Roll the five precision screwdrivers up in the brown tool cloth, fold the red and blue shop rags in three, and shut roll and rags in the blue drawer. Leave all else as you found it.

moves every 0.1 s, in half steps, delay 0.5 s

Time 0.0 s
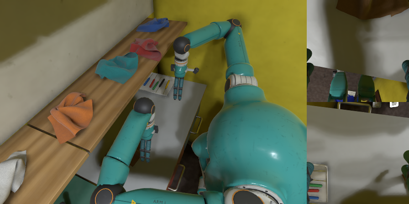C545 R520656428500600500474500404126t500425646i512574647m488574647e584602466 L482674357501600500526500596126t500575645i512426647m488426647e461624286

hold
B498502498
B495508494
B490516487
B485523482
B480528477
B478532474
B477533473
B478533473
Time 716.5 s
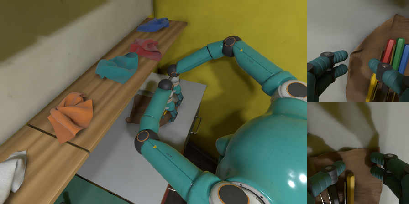C545 R514705450500600500591500459036t500473646i512526647m488526647e579610440 L503699412501600503409500542030t500524646i512477646m488477647e482642338

Rm500500499
hold
hold
hold
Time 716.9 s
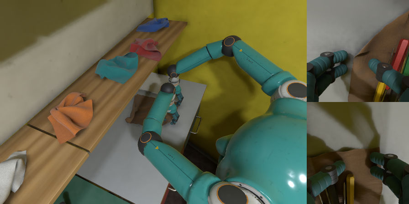C545 R514705450500600500591499459036t500473646i512525647m488526647e578609439 L505705413501600502409500541030t500524646i512477646m488477647e485646339

Rm500500501 L500502500
hold
Ri500502501
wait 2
L500502502
L500504502
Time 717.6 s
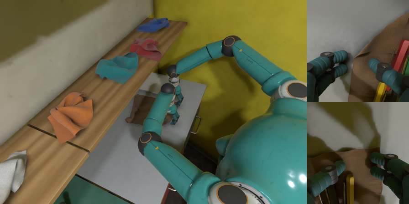C545 R514705450500600500591499459036t500473646i512526646m488526646e578609439 L505705413501600503409500541030t500524646i512477646m488477647e484646339

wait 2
R498504500t500505500i500496500m500495500 L498502500t500495500i500504500m500505500
R496504501 L496502501
Rt500505500i500495500m500495500 Lt500495500i500504500m500505500
R495504503t500505500i500496500m500495500 L496502501t500495500i500504500m500505500
R495504503t500505500i500496500m500495500 L496502501t500495500i500504500m500505500
R495504503t500505500i500496500m500495500 Lt500495500i500504500m500505500
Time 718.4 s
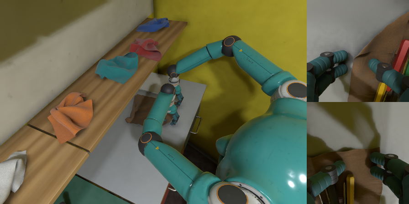C545 R514705450500600500591499459036t500473646i512526646m488526647e578609439 L505706413501600503409500541030t500524646i512478646m488478647e485646339

R495504503t500505500i500496500m500495500 L498502502t500495500i500504500m500505500
Rt500505500i500496500m500495500 L495502503t500495500i500504500m500505500
R498504502t500505500i500496501m500495500 Lt500495500i500504500m500505500
R496504501t500505500i500496501m500495500 L498502502t500495500i500504500m500505500
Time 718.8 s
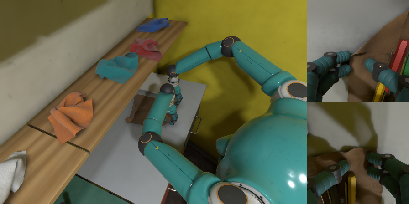C545 R513705450500600499591499459024t500480646i512521646m488520647e577610439 L504706413501600503409500541018t500518646i512482646m488484647e485646339

R495504503t500505500i500496500m500495500 L498502502t500495500i500504500m500505500
R495504503t500505500i500495500m500495500 L498502502t500495500i500504500m500506500
Rt500505500i500495500m500495500 L498502502t500495500i500504500m500506500
R498504502t500505500m500495500 L498504502t500494499i500505500m500507499
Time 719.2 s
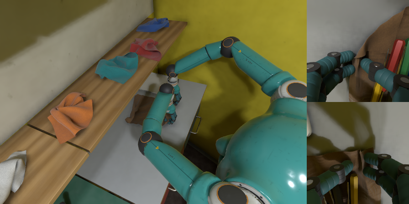C545 R512705450500600500591500459013t500485646i512516646m488514646e577610439 L503706413501600503409500541007t500512646i512487646m488490647e485646339

R495504503t500506500i500495500m500494500 L496504501t500499499i500505500m500504499
Rt500502499i500494499m500494499 L495504503i500506500
Ri500493499m500498499 Li500507499
Ri500493499 L498504502t500495498i500502499m500505498
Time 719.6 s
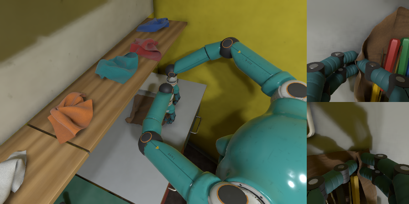C545 R511705451500600500591500459002t500491646i512512646m488509647e576611439 L502706414501600503409500541000t500508646i512491647m488494648e485646340

Ri500493499 Lt500491497i500504498m500507497
Rt500505498i500497498m500496498 Lt500490496i500505497m500508496
Rt500508496i500495497m500493497
Rt500509496i500495497
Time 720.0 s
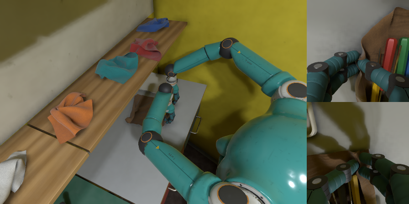C545 R511705451500600499591500459000t500492647i512509647m488507648e575611439 L502705414501600503409500541000t500509646i512495648m488495648e485646340

Rt500502498i500499499m500500499 L498498500
R504504501t500490500i500509500m500510500 L498494500
R506504499t500483500i500515500m500517500 L498490502
R508502499t500483500i500517500m500517500 L500488502
R509502497t500489500i500515500m500512500 L500492500
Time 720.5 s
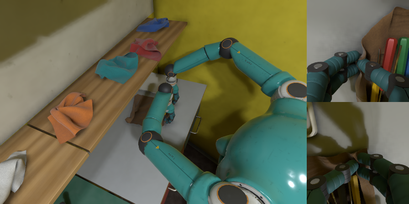C545 R511705451500600500591500459000t500492646i512507647m488506647e575611439 L502706414501600503409500541000t500508646i512494647m488495648e485646340

R507502497t500496500i500511500
R505502497i500508500m500502500
R505502497i500504500
R507502497t500504499i500497500m500497500
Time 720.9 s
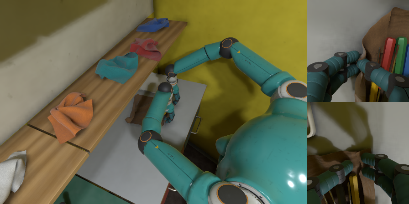C545 R511705451500600500591500459018t500481645i512515646m488516646e576611439 L502704414501600503409500541000t500508646i512494647m488495648e485645340

R506500499t500506498i500493499m500495499
R506500499i500493500
R504500499t500504500
Rt500502500
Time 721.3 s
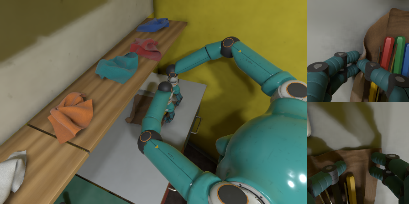C545 R513705450500600500591500459035t500474645i512528646m488524646e577610439 L502703414501600503409500541000t500508646i512494647m488495648e484645340

hold
Rt500499501m500500501
R500502500
Rt500498501i500501501
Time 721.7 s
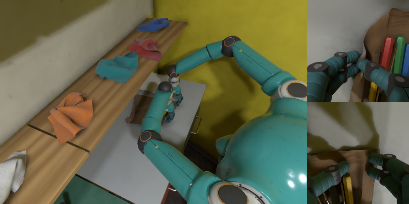C545 R514705450500600500591500459024t500480644i512522645m488520645e578610440 L502703414501600503409500541000t500508646i512494647m488495648e484645340

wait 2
R500494500
R502486498
R505482497
R509484491t500496500i500503500m500504500
R518490487
R523498483i500502500
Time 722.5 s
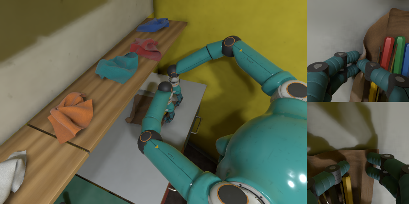C545 R514705450500600500591500459024t500479645i512521646m488520646e578610440 L502703414501600503409500541000t500508646i512494647m488495648e485645340

R521502485e512482500
R514500490e506486499
R507498495e504494501
Re502504502
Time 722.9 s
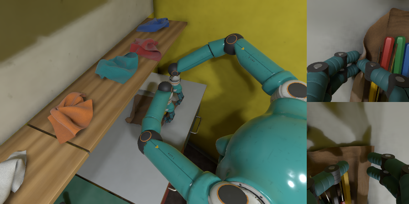C545 R515702448500600500591500459028t500477645i512523647m488521646e580607440 L502703414501600503409500541000t500508646i512494647m488495648e485645340

hold
hold
hold
R500506500
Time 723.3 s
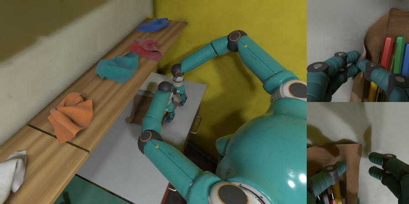C545 R519701446500600500591500459032t500475645i512524647m488524646e583604440 L502703414501600503409500541000t500508646i512494647m488495648e485644340

R500512502
R499514504
R497512504
R497512504
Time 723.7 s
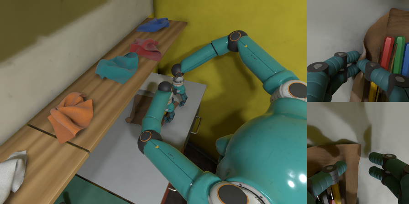C545 R519701446500600500591500459032t500475645i512524647m488524646e583604441 L502703414501600503409500541000t500508646i512494647m488495648e485644340

R500512502
hold
R500504500
hold
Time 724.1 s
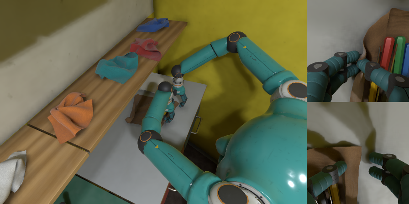C545 R519704446500600500591500459032t500475645i512524647m488524646e583606441 L502703414501600503409500541000t500508646i512494647m488495648e485645340

hold
R500504502t500504500i500496500m500496500
R498504502
R498504502m500496500
R498504502t500504500i500496500m500496500
R496504501t500503501i500496501m500496501
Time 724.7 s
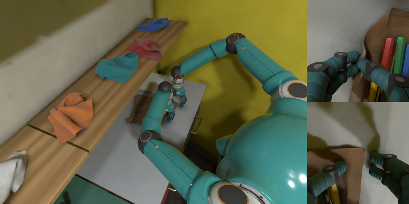C545 R519705447500600500591500459032t500475645i512524646m488524646e582607441 L502703414501600503409500541000t500508646i512494647m488495648e485645340

R496504501t500503501i500496501m500496501
R498504502t500504500i500495500m500495500
R496504501t500505500i500494500m500494500
R496504501t500505500i500494500m500494500
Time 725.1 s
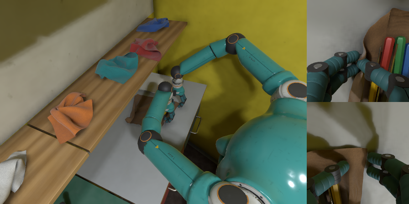C545 R519705447500600500591500459025t500479645i512521646m488520646e582607441 L502704414501600503409500541000t500508646i512494647m488495648e485645340

R496504501t500505500i500495500m500494500
R498504502t500505500i500494500m500494500
R498504502t500505500i500494500m500493499
R497506504t500505500i500494500m500493499
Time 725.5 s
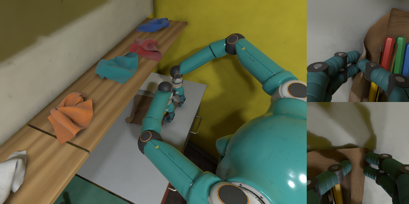C545 R518705447500600500591500458016t500483645i512518647m488515647e581608441 L502703414501600503409500541000t500508646i512494647m488495648e485645340

R495504503t500505500i500494499m500493499
Rt500505500i500494500m500495500
R498504502t500505500i500494500m500495500
Rt500501500i500494500m500495499
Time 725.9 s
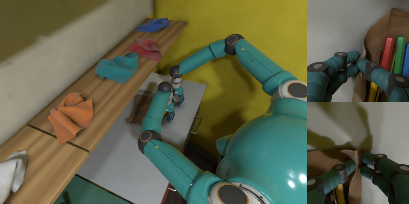C545 R517705447500600500591500459005t500489646i512512647m488510648e581608441 L502703414501600503409500541000t500508646i512494647m488495648e485645340

Rt500504498i500496498m500495498
Rt500508497i500494497m500492497
Rt500510496i500493496m500491496
hold
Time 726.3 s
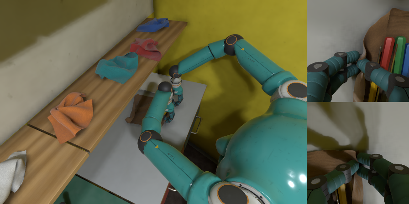C545 R516705448500600500591500459000t500493646i512507647m488505648e580608440 L502703414501600503409500541000t500508646i512494647m488495648e485645340

hold
R500502500 L500496502
R500496502 L498492502
R498490502i500493497 L498490502
R498482502 L496488499
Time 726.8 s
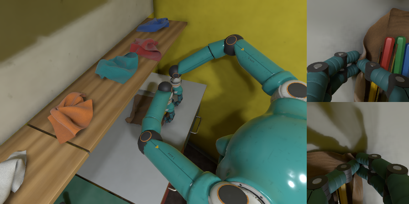C545 R516705448500600500591500459000t500494646i512505647m488504648e580609440 L502703414501600503409500541000t500508646i512494647m488495648e485645340

R496480501e499484496 L496486499
R496480501 L496486501
R496486501 L498490502
R498490502 L498494500
R500496500
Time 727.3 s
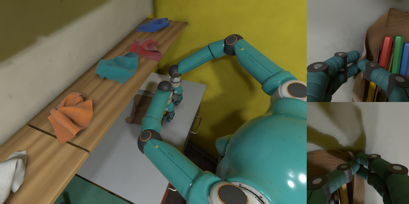C545 R516704448500600500591500459000t500494646i512505647m488504648e580608440 L501702414501600503409500541000t500508646i512494647m488495648e484644340

R500498500
hold
hold
hold
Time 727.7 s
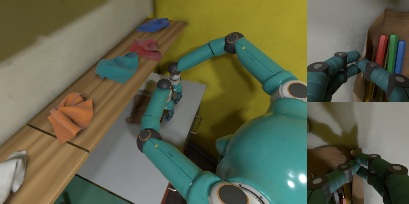C545 R515700448500600500591500459000t500494646i512504647m488504648e580606440 L501699414501600503409500541000t500508646i512494647m488495648e484642340

R498498502501500504500 L498496502503500505500
R496492501503500507500 L495490503505500507500
R495486503506500511500 L493486503509500509500
R493484503506500515500 L489484502510500512500
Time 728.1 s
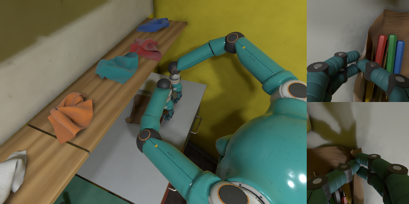C545 R515699449500600500591500459000t500494646i512504647m488504648e580605440 L500699414501600503409500541000t500508646i512494647m488495648e484642340

R491484505506500515500 L489482502510500514500
R489484504505500517500 L489480504512500514500
R491484505505500517500 L491482505512500512500
R493484503506500515500 L489482502510502512500
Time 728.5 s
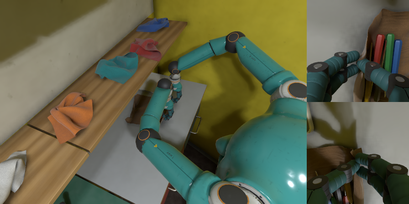C545 R514698449498600501591502458000t500494646i512504647m488504648e581605440 L500698415499600505409497541000t500508646i512494647m488495648e483642340

R493486503504500511500 L491486503509502509500
R496490501503500509500 L494490501507500507500
R498496502
hold
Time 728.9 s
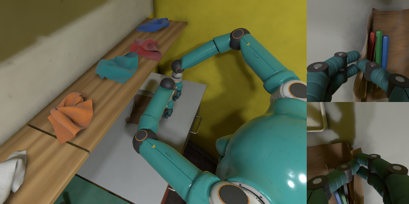C545 R512695450486599505590515459000t500494646i512504647m488504648e586602441 L498694416489599512410485541000t500508646i512494647m488495648e480640338

hold
hold
hold
hold
